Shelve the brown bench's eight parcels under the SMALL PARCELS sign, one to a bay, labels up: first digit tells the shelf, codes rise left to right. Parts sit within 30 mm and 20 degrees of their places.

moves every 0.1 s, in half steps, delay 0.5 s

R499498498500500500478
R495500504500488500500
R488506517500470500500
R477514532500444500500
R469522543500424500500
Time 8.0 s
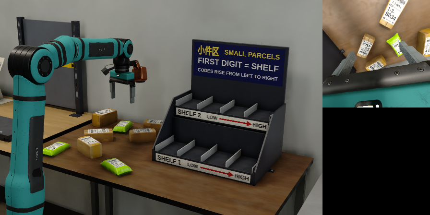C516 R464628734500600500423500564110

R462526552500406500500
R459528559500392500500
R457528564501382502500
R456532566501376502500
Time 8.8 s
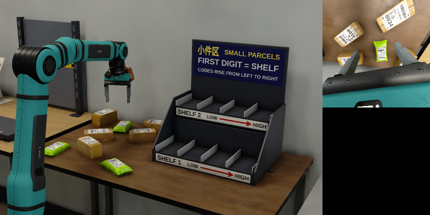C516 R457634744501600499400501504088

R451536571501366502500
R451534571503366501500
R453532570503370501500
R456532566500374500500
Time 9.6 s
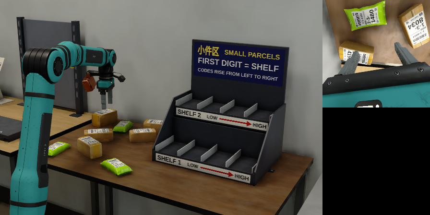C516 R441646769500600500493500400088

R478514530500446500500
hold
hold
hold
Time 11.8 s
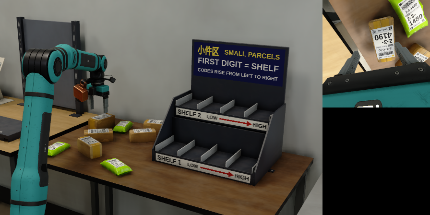C516 R431653772500600500578500438088

R499544498
R499532498
R498518496
hold
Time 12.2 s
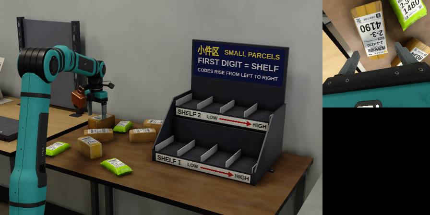C516 R430659765500600500577500437088

hold
hold
R501496497500500500460
R501496497500500500460
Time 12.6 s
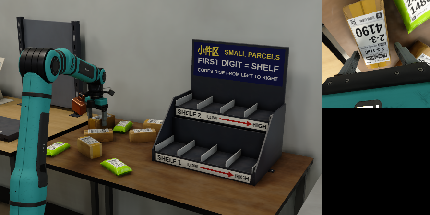C516 R430667765500600500577500437088

R501498497500500500460
R501498497500500500460
R501496497500500500490
R501486497501500502490
R499472498501500502490
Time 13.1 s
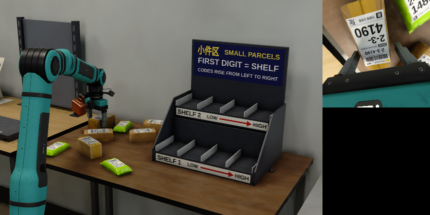C516 R430668764500600500577500437084

R499446498
R503426497502504499500
R517412488501520497500
R537410479502540499500
R558414467500566500500
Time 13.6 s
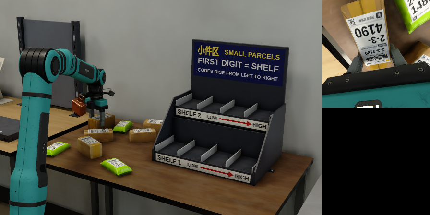C516 R430668764500600500577500437060

R573418458500586500500
R585420450500606500500
R592420447500618500500
R600422443500628500500
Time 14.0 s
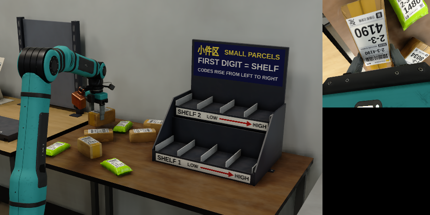C516 R431658764500600500576500435060

R603424442499632498500
R608424437499636498500
R610426437499636498500
R613426435499636498500
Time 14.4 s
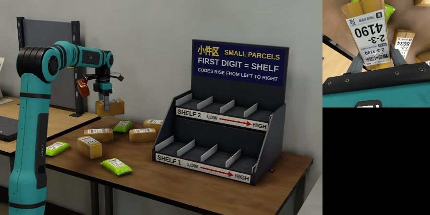C516 R441644758500600500539500408060

R613428435499636498500
R615430434499638498500
R615434434499638498500
R617436433499638498500
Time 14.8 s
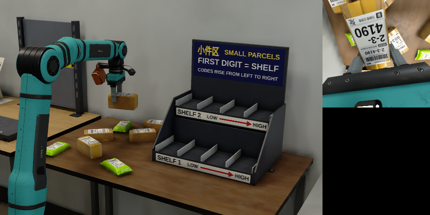C516 R458632749499600500465500406060

R617440433499636498500
R619446433499636498500
R619450433499636498500
R622458431497636499500
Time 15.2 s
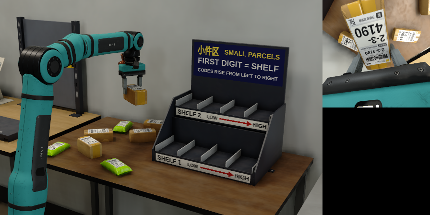C516 R477620738499600500408499460060

R622466431497638499500
R626478429497638499500
R626486429497638499500
R628492428499636498500
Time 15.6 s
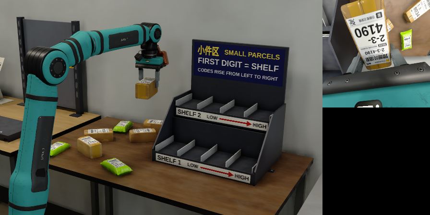C516 R497610727499600501408499539060

R628498428499636498500
R627502431497636499500
R625504432498636501500
R624508434498636501500
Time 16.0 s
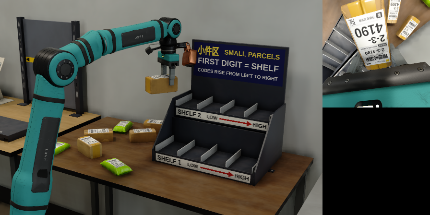C516 R517604716499600501464499593060

R623510437500636500500
R618510441500634500500
R614512446500630500500
R608514453500622500500
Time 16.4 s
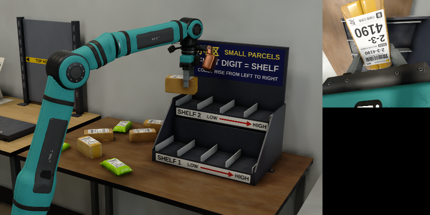C516 R539603704500600501542499591060

R601516461500612500500
R589516474500592500500
R574516488500572500500
R547510496500544500500
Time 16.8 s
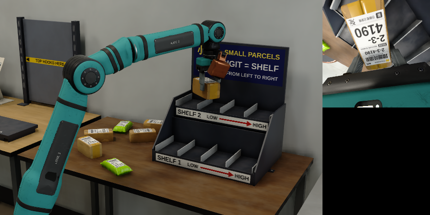C516 R560605693500600501594500533060

R522504499
hold
hold
hold
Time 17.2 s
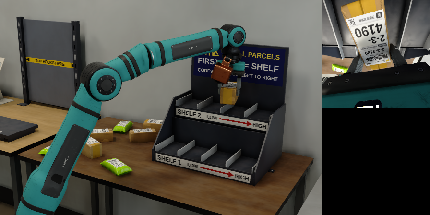C516 R578608686500600500594500467060

hold
hold
R495496502
hold
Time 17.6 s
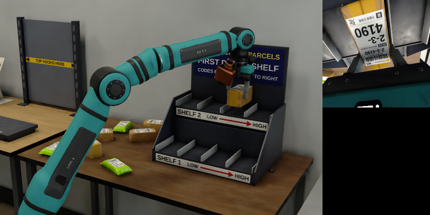C516 R584610685500600500586501449060

hold
hold
hold
R496508500
R494522501
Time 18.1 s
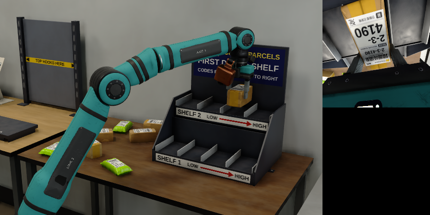C516 R584610685500600500586501450060

R494538501
R496544500
R497538499
R497528499
R497514499
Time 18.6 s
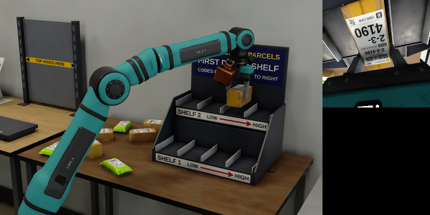C516 R584611686500600500586500450060

hold
hold
hold
R496498500499500498514
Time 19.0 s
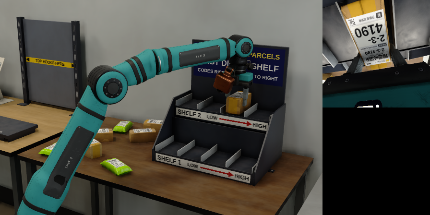C516 R583619686500600500586501450060

R496498500499500498506
hold
R498498501
R498496501
R498484501
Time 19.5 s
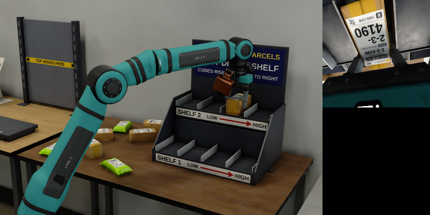C516 R583620686500600500586500450060

R497466499
R497442499
R493426499500498500500
R472426502500488500500
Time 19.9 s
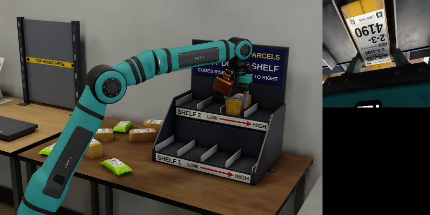C516 R583620686500600500586500450066

R446434507500474500517
R414450519500456500500
R392464534500442500500
R376482552500432500500
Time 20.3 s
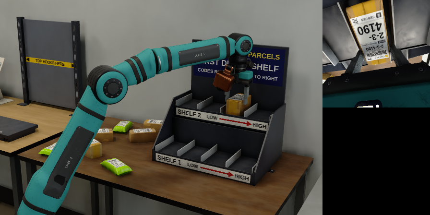C516 R583615686500600500586500450066

R364494564500424500500
R355504573500418500500
R350510580500412500500
R349518582500410500500
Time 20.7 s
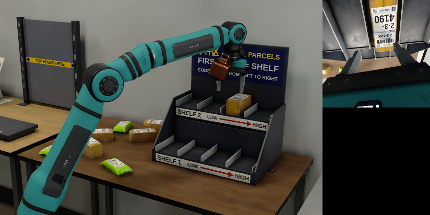C516 R575605688500600500593500464083

R348526585501408502500
R352538585501410502500
R356550584501410502500
R365566579500412500500
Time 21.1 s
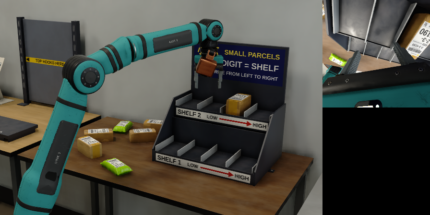C516 R552604698500600500600500508083

R376580574500414500500
R389596566500418500500
R402606560501420502500
R416614552503424501500
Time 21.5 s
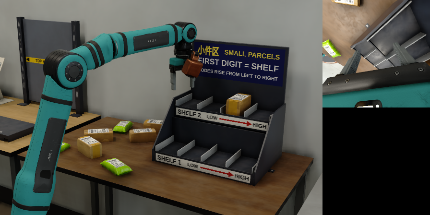C516 R528609713500600500582500558083

R428618544503428501500
R443622535503436501500
R459620525501442502500
R476608515500450500500
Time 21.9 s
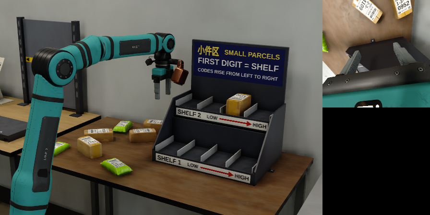C516 R507623725500600499543501590083

R488588508500460500500
R496554502502474499500
hold
hold
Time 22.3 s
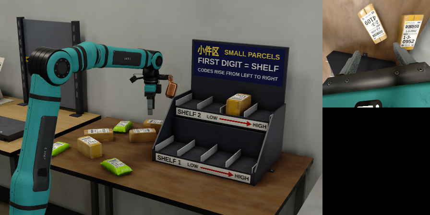C516 R495644733500600500503500600083

R499498498
hold
hold
hold
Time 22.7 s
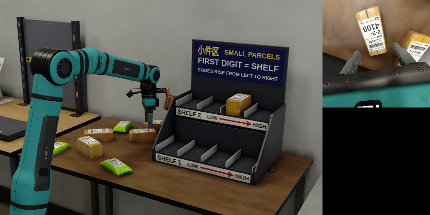C516 R493658735500600499481501598083

R501498497
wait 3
R501512497
R501530497
R501552497
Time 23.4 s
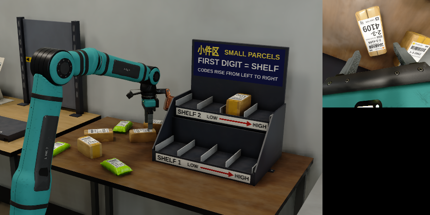C516 R493658735500600500480500598083

R500562500
R500558500
R500546500
R499526498
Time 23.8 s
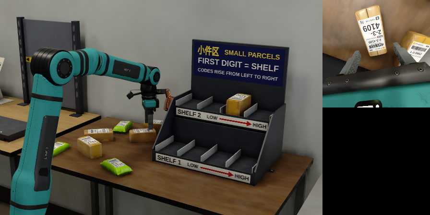C516 R494659734500600500480500598083

hold
R499500498
hold
hold
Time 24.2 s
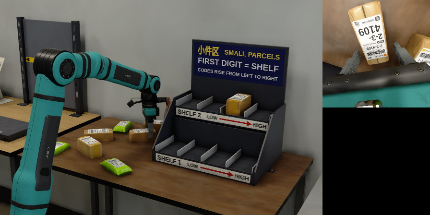C516 R494669735500600500480500598083

R499498498500500500460
R499498498500500500460
R499498498500500500460
R499496498500500500460
R499496498500500500490
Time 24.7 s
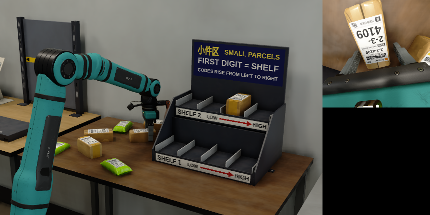C516 R494672735500600500480500598083

R499496498500500500490
R499490498500500500490
R499480498
R499460498
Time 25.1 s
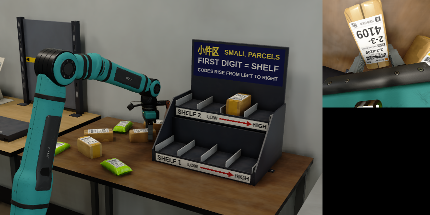C516 R494672735500600500480500598053

R499438498
R501408497500508500500
R502382495500524500500
R508360490500544500500
R517348484500562500500
R530342475500574500500
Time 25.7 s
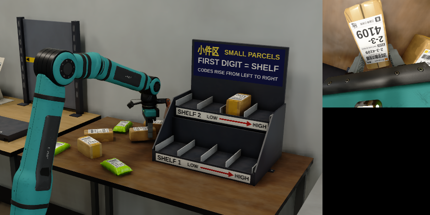C516 R494668734500600500480500598053

R542342467500584500500
R554350460498592501500
R566360452498600501500
R582380445500604500500
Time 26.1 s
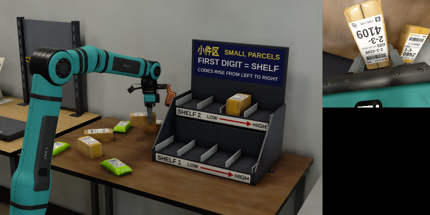C516 R495649734500600500496500600053

R601404436500608500500
R618436426500608500500
R634464419500608500500
R644490416500608500500
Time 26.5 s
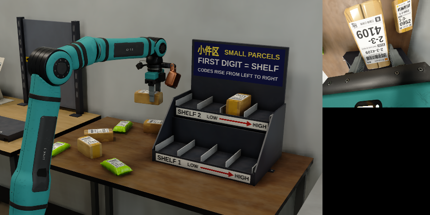C516 R502623728500600500544500590053

R649510417500606500500
R648522424500600500500
R641530433500592500500
R626530449499582498500
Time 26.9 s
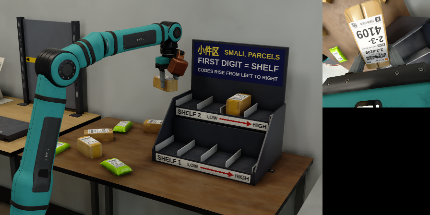C516 R519608718500600500588500547053

R606528467499568498500
R573520482499548498500
R539508493500526500500
hold
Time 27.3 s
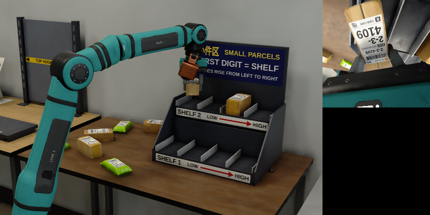C516 R544609704500600501599501488053

R500496500
hold
hold
hold
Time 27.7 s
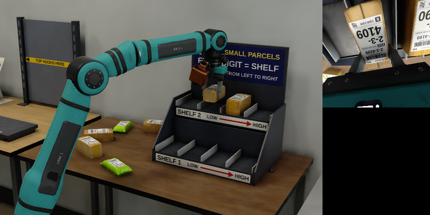C516 R561614699500600500588500452053

hold
R495496502
hold
hold
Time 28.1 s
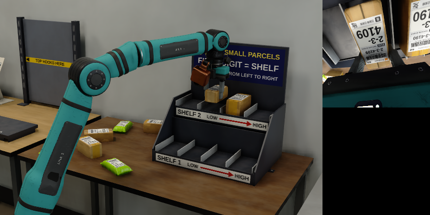C516 R562614698500600500587500450053

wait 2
R496510500
R495524498499502498500
R495540498
R497544499
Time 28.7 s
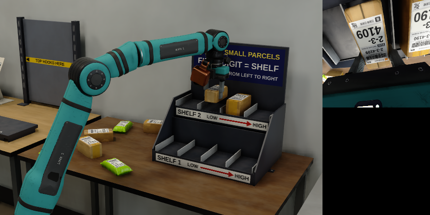C516 R562614699500600500587501450053

R497540499
R497530499
hold
R497504499
hold
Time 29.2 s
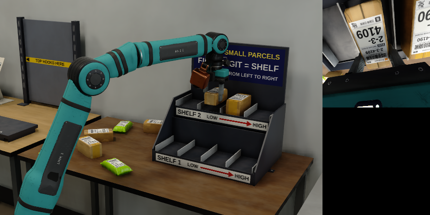C516 R561618699500600500586500450053

hold
hold
R496496500500500500514
R496496500500500500507
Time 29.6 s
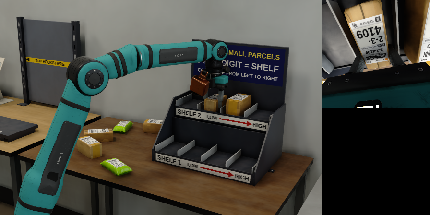C516 R562624699500600500586500449053

hold
R498484501
R498468501
R497444499
R494426501
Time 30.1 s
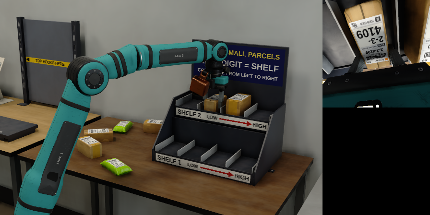C516 R562624699500600500586500449066

R474424505
R449432514500498500537
R417450529500496500500
R392464543500494500500
